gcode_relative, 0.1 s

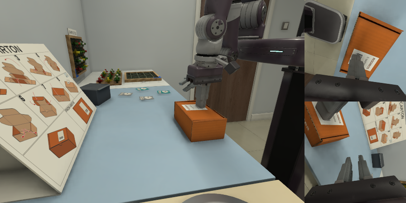R 398 -62 101, 85 14 -50, 52 -13 84, 20. L 392 70 75, 0 -7 -100, 99 16 -1, 0. Base. Camera 629 529 258, -16 -93 -34, -99 17 -2

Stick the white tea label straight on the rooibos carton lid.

T2 G91 G1 X1.9 Y1.9 Z11.9 A0.0 B0.0 C0.0 S33.7
